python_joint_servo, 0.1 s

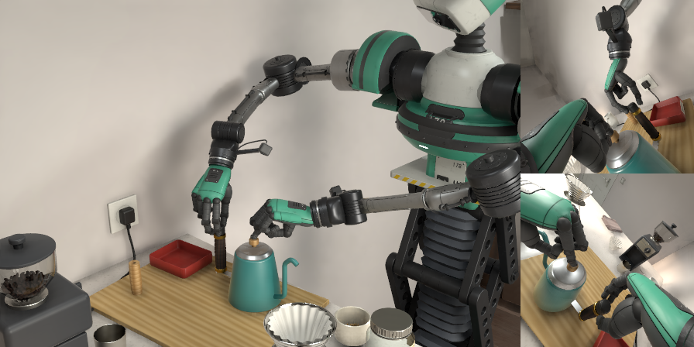R joints 36 80 -50 108 77 -43 1, 454 -332 163, -1 0 -100, 91 42 -1, 29, tips 15 25 125, 24 69 126, 6 69 125, -10 41 64, -21 40 59. L joints 75 9 -112 94 -24 -42 110, 439 -219 172, 44 -48 -76, -51 56 -65, 0, tips 21 -44 80, 17 -51 125, 6 -44 75, -10 -40 66, -22 -39 60. Torso joints 459. Base. Camera 1292 697 811, -64 -68 -37, -72 69 -1
right.servo_j([0.625, 1.397, -0.881, 1.883, 1.352, -0.742, 0.023])
right.gripper.move(0.029)
right.move_thumb(0.015, 0.025, 0.125)
right.move_index(0.024, 0.069, 0.126)
right.move_middle(0.006, 0.069, 0.125)
right.move_ring(-0.010, 0.041, 0.064)
right.move_little(-0.021, 0.040, 0.059)
left.servo_j([1.305, 0.165, -1.956, 1.637, -0.420, -0.740, 1.914])
left.gripper.move(0.000)
left.move_thumb(0.021, -0.044, 0.080)
left.move_index(0.017, -0.051, 0.125)
left.move_middle(0.006, -0.044, 0.075)
left.move_ring(-0.010, -0.040, 0.066)
left.move_little(-0.022, -0.039, 0.060)
torso.move(0.459)
base.move(0.000, 0.000, 0.000)

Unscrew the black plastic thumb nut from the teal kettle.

right.servo_j([0.604, 1.394, -0.881, 1.987, 0.963, -0.832, 0.637])
right.move_thumb(0.015, 0.024, 0.125)
right.move_middle(0.006, 0.068, 0.125)
right.move_ring(-0.010, 0.040, 0.065)
right.move_little(-0.021, 0.039, 0.060)
left.servo_j([1.297, 0.159, -1.961, 1.619, -0.420, -0.731, 1.916])
left.move_thumb(0.021, -0.045, 0.080)
left.move_index(0.017, -0.050, 0.124)
left.move_middle(0.006, -0.043, 0.075)
left.move_ring(-0.010, -0.040, 0.067)
left.move_little(-0.022, -0.039, 0.059)
